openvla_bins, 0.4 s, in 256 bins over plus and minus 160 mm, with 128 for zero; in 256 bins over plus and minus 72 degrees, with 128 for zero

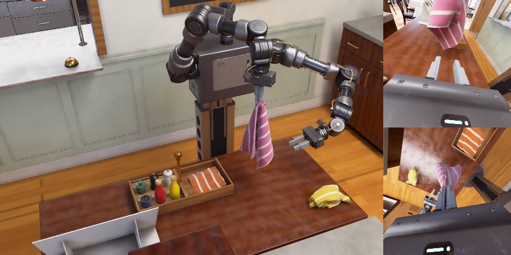R 267 -115 1574, 5 82 57, -86 -25 44, 2. L 465 82 1802, -92 39 -4, -26 -52 81, 32. Base. Camera 1272, -4 -82 -57

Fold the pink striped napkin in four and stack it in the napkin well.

127 125 130 127 105 111 9 125 126 126 125 119 136 73 128 128 128
